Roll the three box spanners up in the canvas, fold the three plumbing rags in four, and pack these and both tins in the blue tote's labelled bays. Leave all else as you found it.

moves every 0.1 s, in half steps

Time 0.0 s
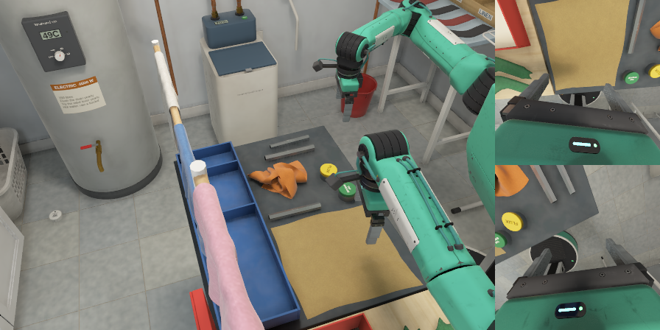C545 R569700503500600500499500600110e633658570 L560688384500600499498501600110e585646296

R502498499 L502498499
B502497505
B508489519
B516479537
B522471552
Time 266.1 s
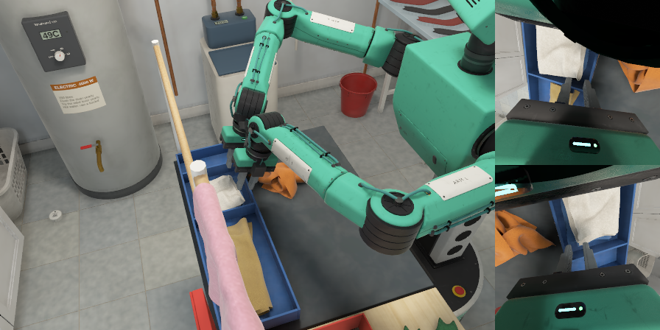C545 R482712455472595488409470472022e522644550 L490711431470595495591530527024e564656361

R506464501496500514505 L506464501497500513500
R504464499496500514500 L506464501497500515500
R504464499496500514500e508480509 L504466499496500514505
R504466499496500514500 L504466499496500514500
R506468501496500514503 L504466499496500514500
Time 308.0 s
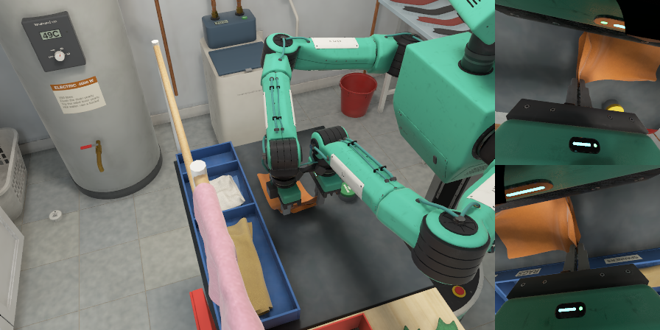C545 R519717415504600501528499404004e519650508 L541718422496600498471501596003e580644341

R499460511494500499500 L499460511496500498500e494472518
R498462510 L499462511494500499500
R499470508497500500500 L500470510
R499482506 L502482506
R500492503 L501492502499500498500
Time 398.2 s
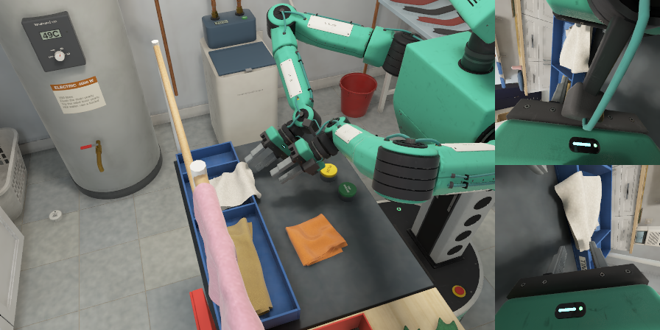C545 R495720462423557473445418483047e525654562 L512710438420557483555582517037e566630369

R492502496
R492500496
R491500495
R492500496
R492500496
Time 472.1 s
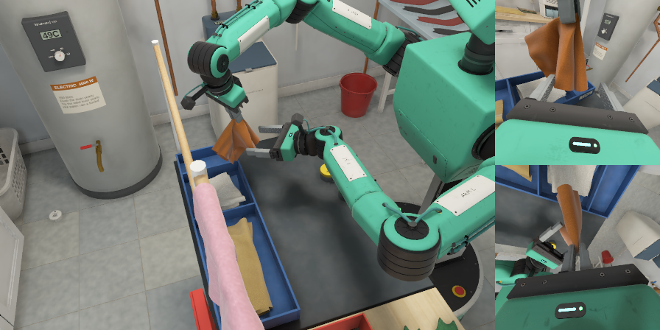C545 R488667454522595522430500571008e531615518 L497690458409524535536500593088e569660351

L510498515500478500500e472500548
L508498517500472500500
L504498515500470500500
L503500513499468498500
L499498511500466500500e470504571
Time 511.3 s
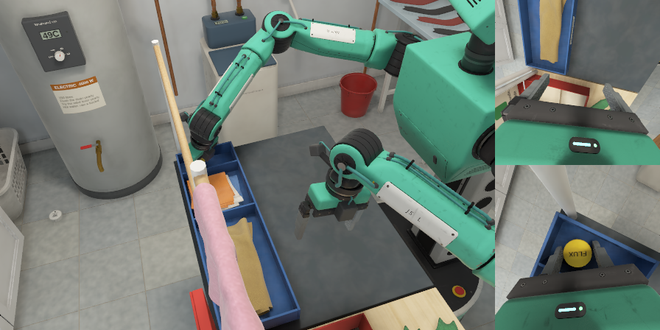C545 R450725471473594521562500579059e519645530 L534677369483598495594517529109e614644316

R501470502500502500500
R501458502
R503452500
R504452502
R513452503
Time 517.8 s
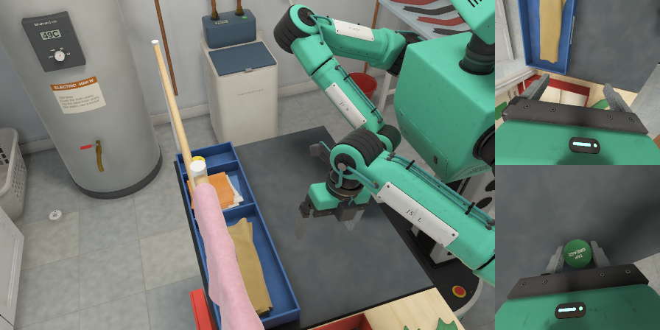C545 R564728439466594500498500600051e530626496 L534677369483598495594517529109e614644316

hold
R500500503500500500496
hold
hold
hold
R500488503
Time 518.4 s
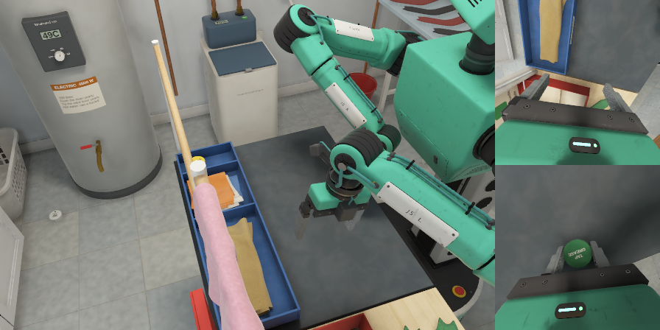C545 R564728439466594500498500600051e530626496 L534677369483598495594517529109e614644316

R495472507
R488446510
R479430515
R459434523497504500500e503464574
R441452529497512500500
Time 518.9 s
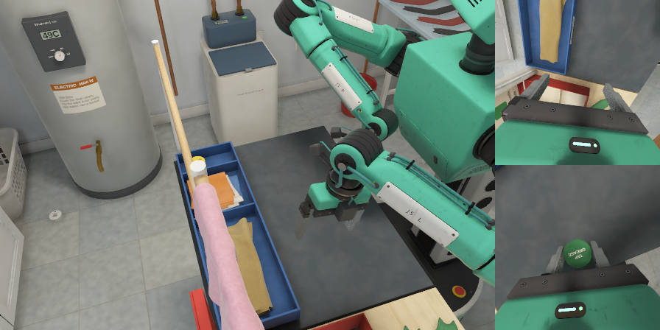C545 R558715441466594499498501600051e530618508 L534677369483598495594518529109e613644316

R430468534500516500500
R424476536501518502500
R425482537501518502500
R425482537500518500500
R423480539500518500500e501502561
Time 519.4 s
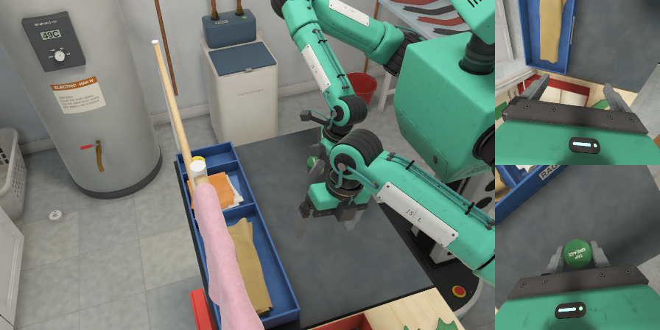C545 R538709450467594504514501599051e529618527 L534677369483598495594517529109e614644316

R423482539500518500500e503502554
R425482537500518500500
R424482536501518502500
R422486534501518502500
R424492533501518502500
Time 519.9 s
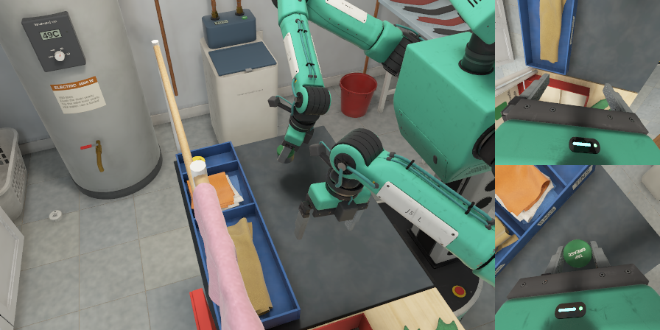C545 R517704459468594510531500595051e530619541 L534677369483598495594517529109e614644316

R423498532500518500500e498514522
R420502528498518501500e497514515
R419502530498518501500e494516512
R420502531501518502500
R421502530501518502500
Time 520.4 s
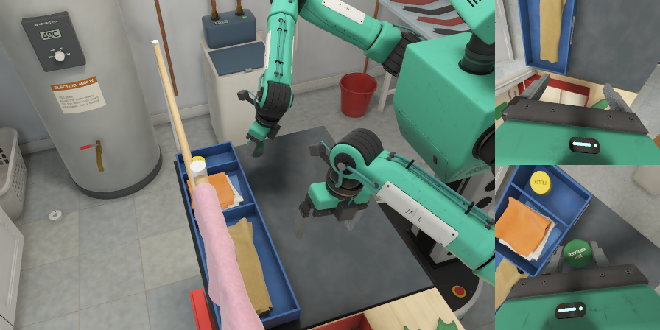C545 R495705467470594515546500589051e529623545 L534676369483598495594518529109e614644316

R422504527500518500500
R420504528498518501500
R423508529500518503500e490518490
R428520525501514502500e486522480
R437534520500510500500e484532480
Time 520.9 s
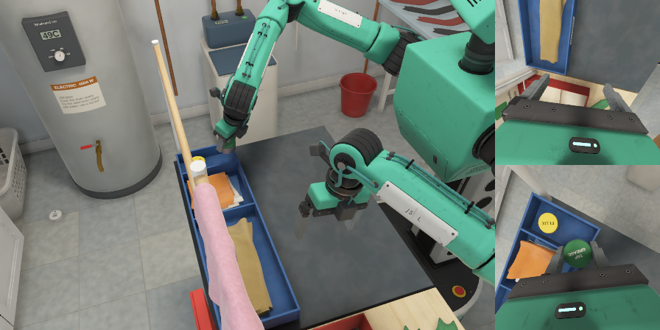C545 R474708474473594520560500580051e526628544 L534677369483598495594518529109e614644316

R456536512
R477524506
R494510502
R501502502
hold
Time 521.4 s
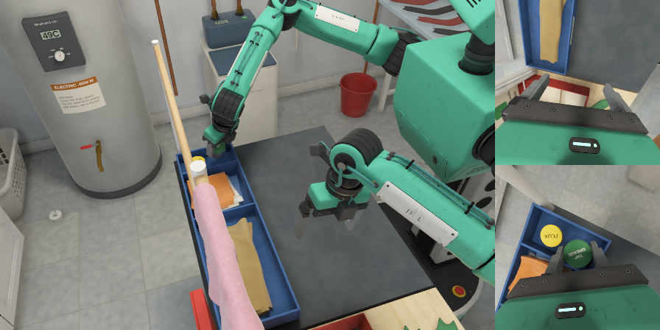C545 R467714476474594520562500579051e524633543 L534677369483598495594518529109e614644316

hold
R500512500
R500526500
R500534500
R500534500
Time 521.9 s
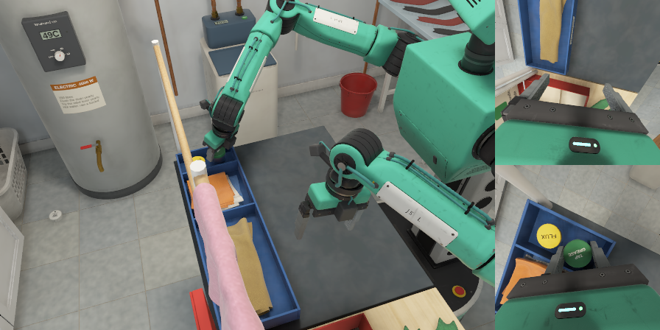C545 R467720476474594520562500579051e523636542 L534677369483598495594517529109e614644316

R501532502
R501524502
R501512502
hold
hold
R504498502
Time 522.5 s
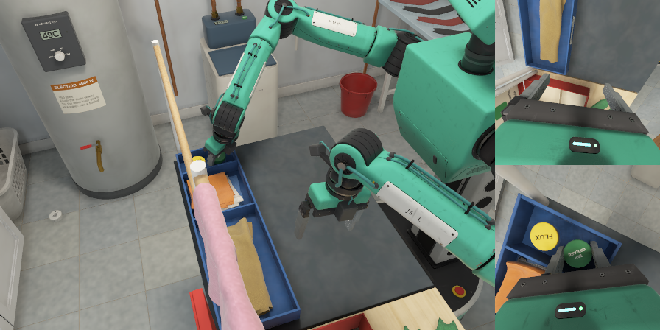C545 R467725476474594520562500579051e522639542 L534677369483598495594517529109e614644316

R504500502e498498491
R501504502
R500504500
R501506502
R501502502
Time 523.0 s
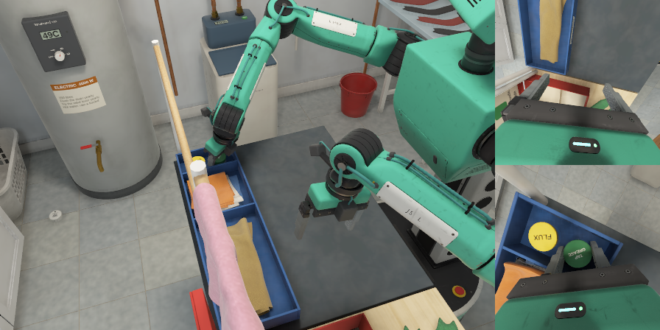C545 R467726476474594520562500579051e522638541 L534677369483598495594517529109e614644316

R501498502
hold
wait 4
R503498500500500500510
R503498500501500502508
hold
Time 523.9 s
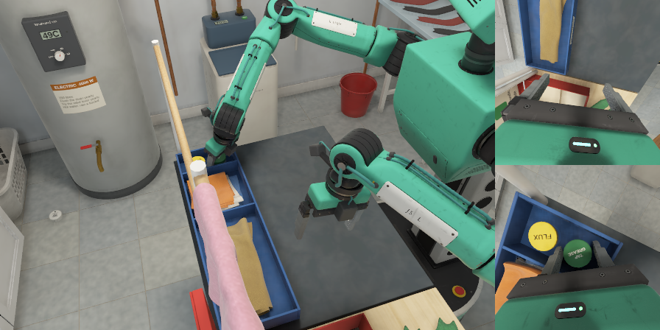C545 R467726476473594521562500579059e522638541 L534677369483598495594517529109e614644316

R501498502
R501496502
R501492502
R501484502
R503470500
R503458500
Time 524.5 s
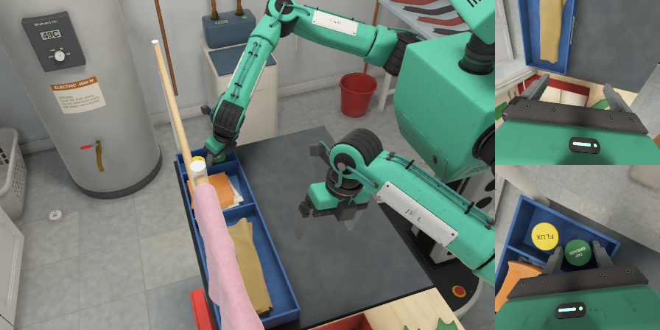C545 R467724476473594521562500579059e522637541 L534677369483598495594517529109e614644316

R503454503
R503454503
R507454502500502500500e507478499
R513450500499504498512e509474498
R522440498496506495500
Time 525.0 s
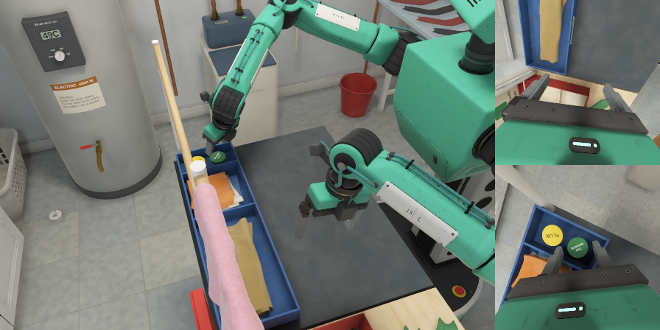C545 R468710476474594521563500578069e525631543 L534677369483598495594517529109e614644316

R530434499492510491512
R538434500490512490500
R547438498488512492507
R555446494487510493500e517478527
R559452491483508495506e519478531
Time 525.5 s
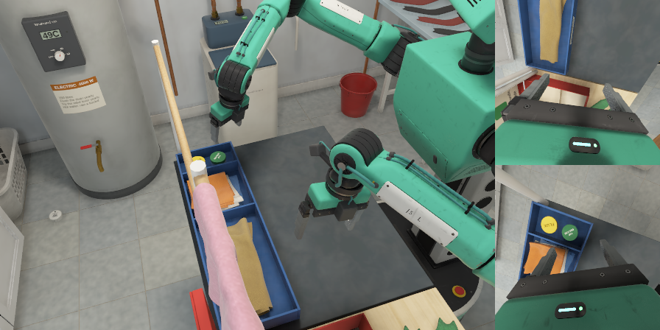C545 R479694475482597514570503572088e529624550 L534677369483598495594517529109e614644316

R564456490483508498500
R566458490483510498507
R566460490482510497500
R564460490482510497507
R565460488482508497500e519488531
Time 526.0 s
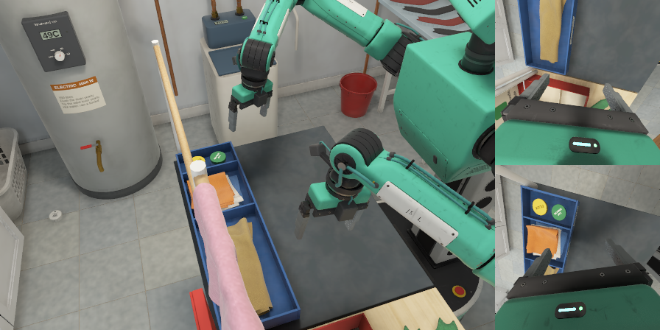C545 R496683472485599499576512564108e535620560 L534677369483598495594517529109e614644316

R561462489483508498500e520486528
R546470494486506498500
R529482495492504499500
R514492499
hold
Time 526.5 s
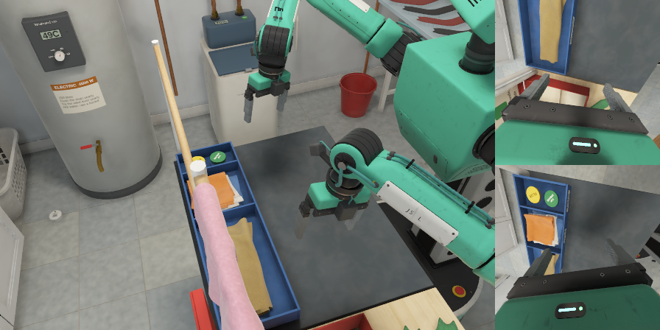C545 R506677470485598490579518559108e538618565 L534677369483598495594517529109e614644316

hold
hold
hold
hold
hold
